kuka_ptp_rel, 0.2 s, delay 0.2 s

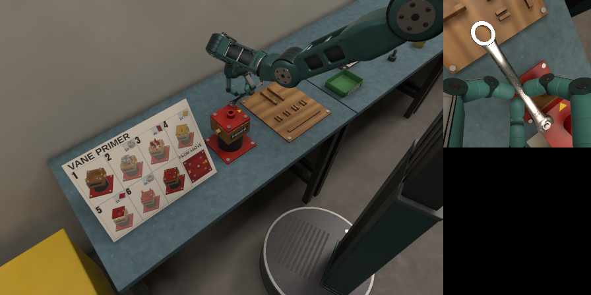R joints 6 38 52 -40 -97 -117, 500 -120 156, -38 1 -93, -16 98 7, 12, tips 0 -13 135, 15 9 137, -12 7 135. Torso joints 832. Base. Camera 96 670 950, 34 -52 -78, -85 -53 -2

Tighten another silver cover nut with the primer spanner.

PTP_REL {A1 0.53, A2 -1.64, A3 3.22, A4 0.35, A5 -4.81, A6 5.60}
GRIP(0.0)
